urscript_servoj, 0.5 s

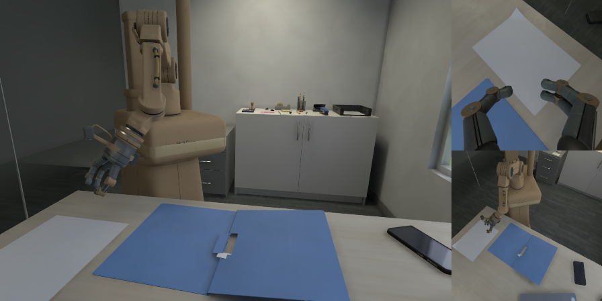R joints 28 57 102 -100 39 -137, 336 -288 867, 0 -63 -77, -100 -2 2, 38, tips 0 -26 109, 10 26 109, -10 26 109. Torso joints 489. Camera 949 -366 1107, -79 56 -26, 57 82 1
servoj([0.4838, 0.9928, 1.7792, -1.7390, 0.6888, -2.3867])
rq_move(164)
set_thumb([0.000, -0.026, 0.109])
set_index([0.010, 0.026, 0.109])
set_middle([-0.010, 0.026, 0.109])
set_torso([0.489])

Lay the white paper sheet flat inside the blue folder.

servoj([0.6216, 0.9906, 1.8239, -2.0601, 0.8077, -2.2725])
rq_move(165)
set_thumb([0.000, -0.026, 0.108])
